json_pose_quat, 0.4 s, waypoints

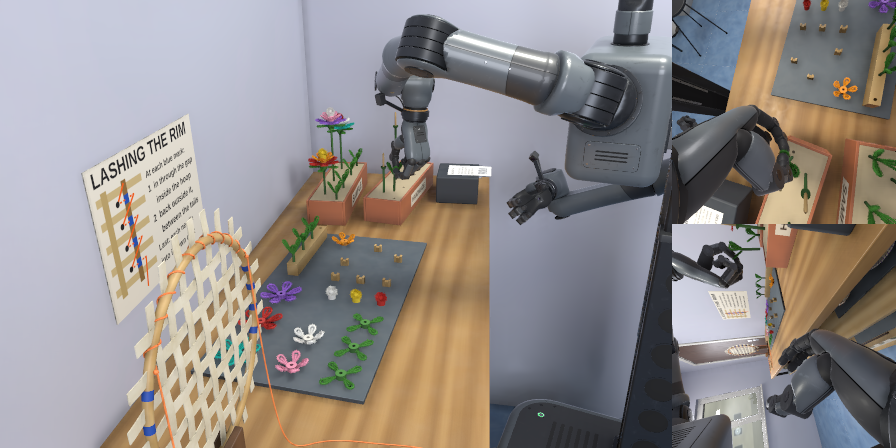R 217 -57 941, -34 83 44, 64 55 -53, 50, tips 17 13 124, 27 79 125, 6 80 125, -16 80 121. L 525 39 998, 57 -23 -79, 67 -44 60, 0, tips 17 -36 107, 24 -52 109, 6 -44 67, -13 -41 60. Base. Camera -25 1328 1491, 45 -79 -41, -88 -47 -5
{"right": {"position": [0.217, -0.057, 0.941], "rotation": [0.817, -0.417, -0.326, -0.228], "gripper": 0.050, "thumb": [0.017, 0.013, 0.124], "index": [0.027, 0.079, 0.125], "middle": [0.006, 0.080, 0.125], "ring": [-0.016, 0.080, 0.121]}, "left": {"position": [0.525, 0.039, 0.998], "rotation": [0.253, 0.823, 0.467, 0.201], "gripper": 0.000, "thumb": [0.017, -0.036, 0.107], "index": [0.024, -0.052, 0.109], "middle": [0.006, -0.044, 0.067], "ring": [-0.013, -0.041, 0.060]}, "base": [0.000, 0.000, 0.000]}

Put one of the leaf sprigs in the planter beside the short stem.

{"right": {"middle": [0.006, 0.081, 0.125]}, "left": {"position": [0.525, 0.040, 0.995], "rotation": [0.236, 0.819, 0.484, 0.199], "thumb": [0.018, -0.040, 0.106], "index": [0.024, -0.049, 0.108]}}
